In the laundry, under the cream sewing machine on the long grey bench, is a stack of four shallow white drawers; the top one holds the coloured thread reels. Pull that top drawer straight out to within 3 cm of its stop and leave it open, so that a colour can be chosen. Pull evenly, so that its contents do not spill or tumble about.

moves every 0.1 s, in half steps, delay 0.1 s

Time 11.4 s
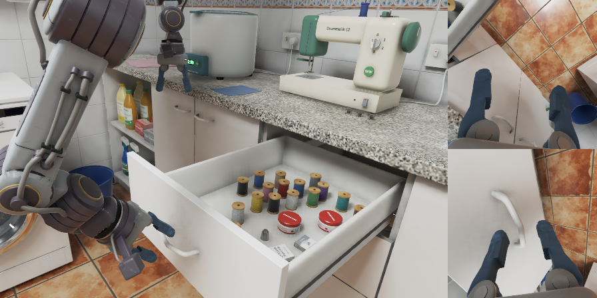C524 R473591358551573545445568452044e465498336 L464550468503599488403506524072e440453508

R453434459e485458477
R462446467e481466482
R478466479
hold
hold
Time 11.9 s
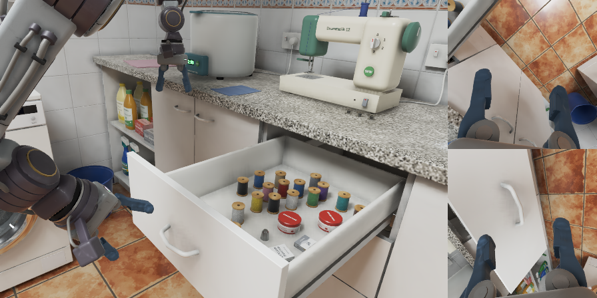C524 R465580351551573545445568452072e462492333 L464550467503599488403506524072e440453508

hold
hold
hold
hold
hold
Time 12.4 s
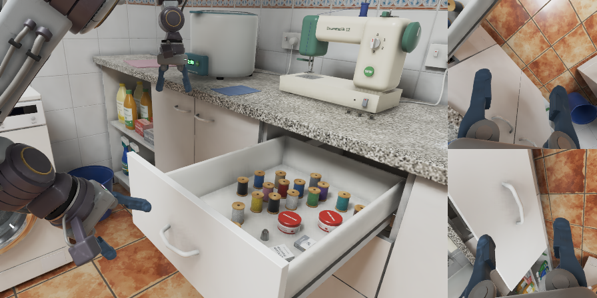C524 R465580350551573545445568452072e462492333 L464550467503599488403506524072e440453508

hold
hold
hold
hold
hold
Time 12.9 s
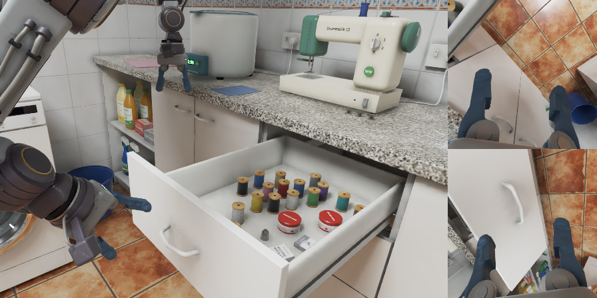C524 R465580351551573545445568452072e462492333 L464550467503599488403506524072e440453508

done
